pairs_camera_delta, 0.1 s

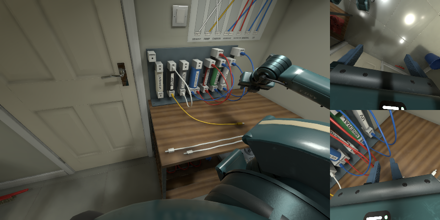R 403 -111 545, 30 10 95, 91 26 -31, 26. L -466 242 98, 0 79 62, -83 34 -43, 110. Base. Head -34 38. Camera 461, 0 -79 -61

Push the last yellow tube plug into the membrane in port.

R: position x=-6 y=+28 z=+5 rotation rx=-0.2 ry=+7.1 rz=+5.9 | L: position x=+0 y=+0 z=+0 | base forward=+0 left=+0 turn_left=+0.0
